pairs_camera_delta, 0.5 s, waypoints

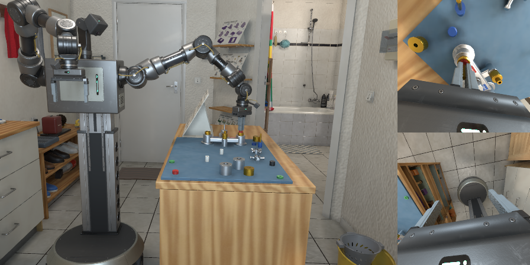R -510 -133 1255, -3 98 21, -100 -2 -4, 110. L 230 -24 1706, -3 98 21, -74 12 -66, 7. Base. Camera 1292, 3 -98 -21

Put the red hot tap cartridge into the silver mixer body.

R: position x=+0 y=+0 z=+0 | L: position x=+0 y=+0 z=+0 rotation rx=+0.0 ry=+0.0 rz=+0.0 grip=+11 | base forward=+0 left=+0 turn_left=+0.0
